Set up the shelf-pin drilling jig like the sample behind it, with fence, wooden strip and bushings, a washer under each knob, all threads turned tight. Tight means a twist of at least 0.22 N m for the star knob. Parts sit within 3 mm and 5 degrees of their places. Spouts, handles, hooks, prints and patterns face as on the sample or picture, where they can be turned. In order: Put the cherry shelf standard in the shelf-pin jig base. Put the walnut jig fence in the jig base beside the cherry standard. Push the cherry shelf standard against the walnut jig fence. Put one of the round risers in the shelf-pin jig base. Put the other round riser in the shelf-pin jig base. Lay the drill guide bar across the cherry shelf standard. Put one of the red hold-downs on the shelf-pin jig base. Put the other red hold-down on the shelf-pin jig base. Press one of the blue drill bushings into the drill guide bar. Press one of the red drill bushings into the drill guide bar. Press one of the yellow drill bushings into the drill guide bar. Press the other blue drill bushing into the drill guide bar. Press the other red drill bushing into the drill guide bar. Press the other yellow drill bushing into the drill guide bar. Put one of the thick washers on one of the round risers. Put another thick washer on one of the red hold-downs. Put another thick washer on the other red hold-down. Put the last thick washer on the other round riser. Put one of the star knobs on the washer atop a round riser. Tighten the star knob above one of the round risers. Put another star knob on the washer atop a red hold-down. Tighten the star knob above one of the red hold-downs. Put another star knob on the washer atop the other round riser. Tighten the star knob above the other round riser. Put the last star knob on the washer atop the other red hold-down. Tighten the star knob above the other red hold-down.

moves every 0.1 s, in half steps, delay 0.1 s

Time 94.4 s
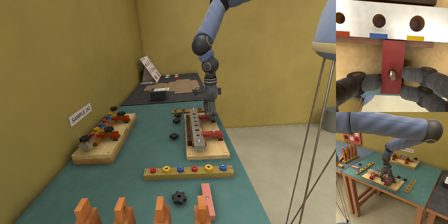C521 R544596472500600503506497600024t500475658i515522659m485522660e580454555

hold
hold
R501496498t500506498i500495499m500494498
R501494498t500500499i500499500m500499500
Rt500498500i500501500m500501500
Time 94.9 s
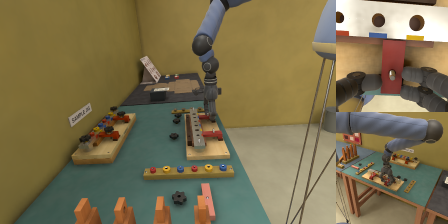C521 R545596472500600503506497600025t500475658i515522659m485522660e580455555

R501496496t500497500i500503500m500503500
Rt500497500i500504500m500504500
Rt500497500m500504500
Rm500504500
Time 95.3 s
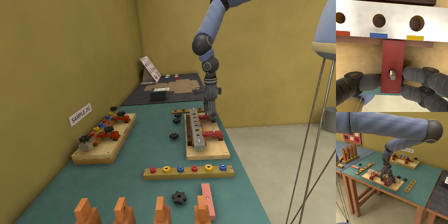C521 R544595472500600503506497600032t500471658i515526660m485525660e580454555

Rt500504500i500499500m500498500
R501484498t500507500i500495500m500495500
R501466496
R501452475t500501500i500500501m500499500e489476496
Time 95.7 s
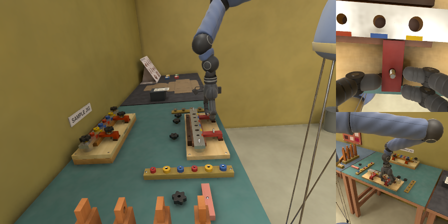C521 R544592472499600503506497600025t500476658i515523660m485523660e581453555

R496444445500502500500t500503499i500498499m500497499e460472481
R490446422t500501500i500499500m500498500
R491460407t500502498i500495498m500496498
R489474400t500499500i500500501m500499500
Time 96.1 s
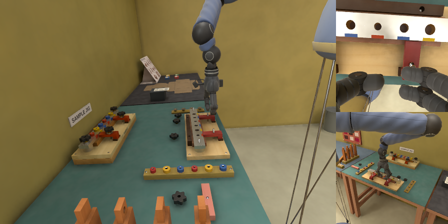C521 R543582457499600503507497600021t500478658i515522659m485521660e567449547

R491482397t500500501i500500501e408506426
R490488399500502500500i500501501m500501501e410504421
R491492397e415510418
R491496397e420512416
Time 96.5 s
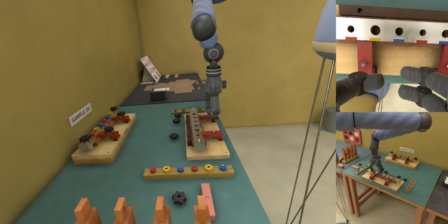C521 R541580437499600503508497600021t500477659i515521660m485521660e551449534

R490500399500502500500
R488502398
R491504397
R492508399
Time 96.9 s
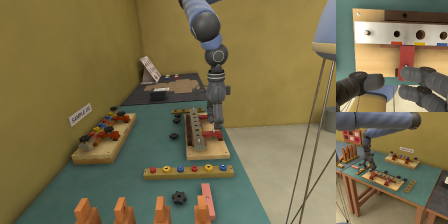C521 R538580415500600503509497600021t500477659i515521660m485521660e533453513

R491512397
R490516399500502500500e452522402
R492520399e457520401
R490526405e459502396
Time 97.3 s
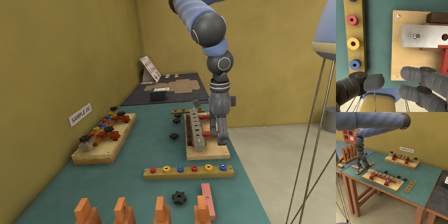C521 R536584391500600504510496599021t500477659i515521660m485521660e518459485

R491534414499500502500e464496400
R493534436
R498532463
R499520485
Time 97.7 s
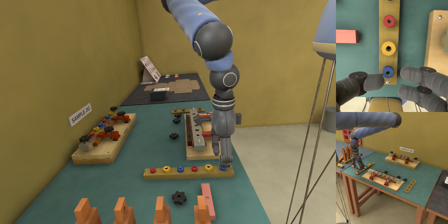C521 R534591377500600504510496599021t500477659i515521660m485521660e513459469

hold
R503500499
hold
hold
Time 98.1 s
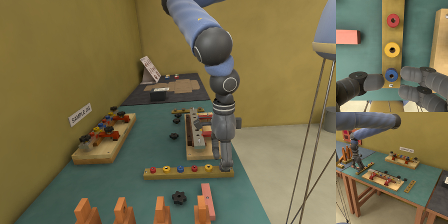C521 R534593376499600503510497599021t500477659i515521660m485521660e513462468

R502508494
R505524493
R506530496
R503524497t500502500i500498500m500499500
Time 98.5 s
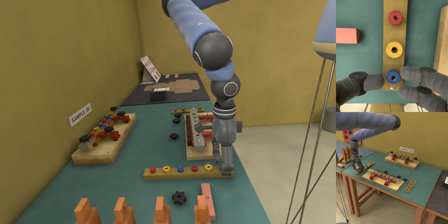C521 R534597376500600503510497599021t500477659i515521660m485521660e513464467

R503516499t500505500i500495500m500495500
Rt500505500i500495500
R501500498t500504500i500495500m500495500
Rt500499500i500499500m500499500
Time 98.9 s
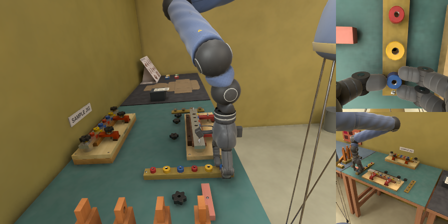C521 R534600376499600503510497599014t500481659i515518660m485517660e513467467

Rt500503498i500496498m500497498
Rt500507496i500493496m500494497
R501500498t500510494i500491495m500492496
R501492498
R501480498i500490495m500491496
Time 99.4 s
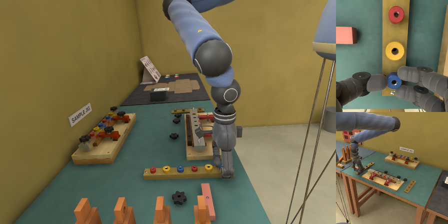C521 R534600376499600503510497599012t500483657i515517660m485516659e513467467

R501468503t500509496
R501460509
R497456533
R491456561
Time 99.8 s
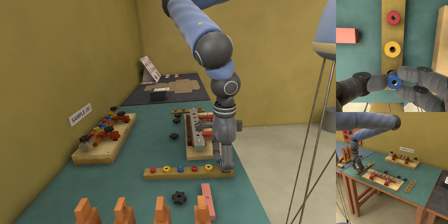C521 R534594377499600503510497599011t500483657i515517660m485516660e513463469

R487462583503500499500e522452587
R486468593503498499500e529454589
R485476595e538466595
R484482596503498499500e543470599
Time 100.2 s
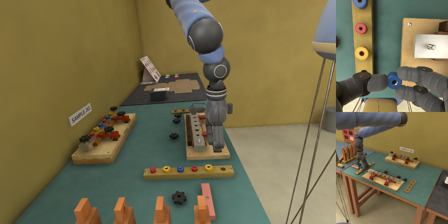C521 R531586394499600504510496599011t500483657i515517660m485515660e518453486

R484486598e548472596
R484488598503498499500e552476591
R486492597e555478588
R486494597503498499500
